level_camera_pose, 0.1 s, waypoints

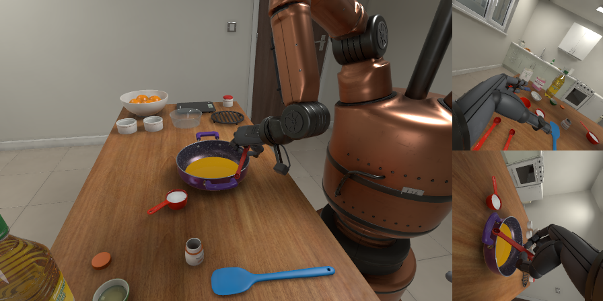R 53 321 558, 2 84 54, -94 -17 30, 4, tips 14 26 90, 15 48 92, 5 37 56, -8 35 50. L 270 291 152, -79 18 59, 60 0 80, 81, tips 13 10 103, 18 -89 104, 3 -89 105, -11 -90 102. Camera 501, 1 49 87, 100 -2 0
R513580390502584554406483530004t500500500i500500500m500500500r500500500 L567573288421518559560500580081t500500500i500500500m500500500r500500500

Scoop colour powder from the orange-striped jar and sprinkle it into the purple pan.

R501578376484573566402482496000t500503499i501498498r500500501
